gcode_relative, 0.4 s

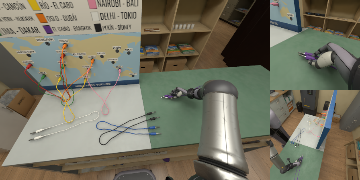R 556 -307 22, -4 69 -72, 100 6 0, 4, tips 13 27 104, 13 49 105, 6 38 53, -8 35 48. Base. Head -6 49. Camera 130 -10 608, 66 -6 -75, -10 -99 0

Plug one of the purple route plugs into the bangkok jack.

G91 G1 X-14.5 Y39.2 Z62.3 A9.0 B5.0 C-9.6 S0.0
M100 (thumb) 0.0 -4.5 1.5
M100 (index) -0.5 4.0 1.8
M100 (ring) 0.0 1.0 -0.3
